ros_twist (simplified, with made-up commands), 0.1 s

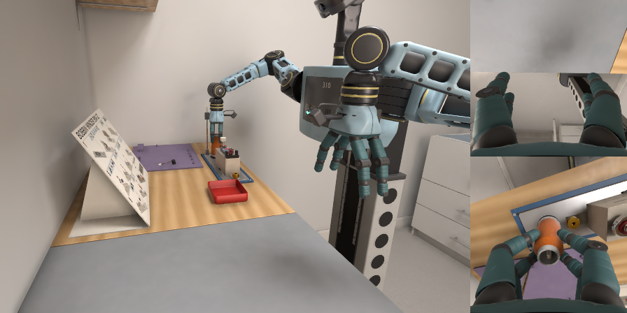R 322 -485 95, 0 0 -100, 27 96 0, 23, tips 19 -20 130, 19 20 130, -19 20 130, -19 -19 130. L 285 360 220, 0 0 -100, 0 -100 0, 112, tips 19 66 131, 19 -66 131, -19 -66 131, -19 66 131. Base. Camera 641 776 406, -30 -91 -29, -95 30 2

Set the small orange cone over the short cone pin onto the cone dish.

right_twist: {linear: {x: 0.001, y: 0.000, z: -0.011}, angular: {x: 0.00, y: 0.00, z: 0.00}}
right_gripper: {position: 0.008}
right_thumb: {thumb_x: 0.000, thumb_y: 0.000, thumb_z: 0.000}
right_index: {index_x: 0.000, index_y: 0.000, index_z: 0.000}
right_middle: {middle_x: 0.000, middle_y: 0.000, middle_z: 0.000}
right_ring: {ring_x: 0.010, ring_y: 0.000, ring_z: 0.000}
left_twist: {linear: {x: 0.000, y: 0.000, z: 0.000}, angular: {x: 0.00, y: 0.00, z: 0.00}}
left_gripper: {position: 0.112}
left_thumb: {thumb_x: 0.000, thumb_y: 0.000, thumb_z: 0.000}
left_index: {index_x: 0.000, index_y: 0.000, index_z: 0.000}
left_middle: {middle_x: 0.000, middle_y: 0.000, middle_z: 0.000}
left_ring: {ring_x: 0.000, ring_y: 0.000, ring_z: 0.000}
cmd_vel: {linear: {x: 0.000, y: 0.000}, angular: {z: 0.00}}
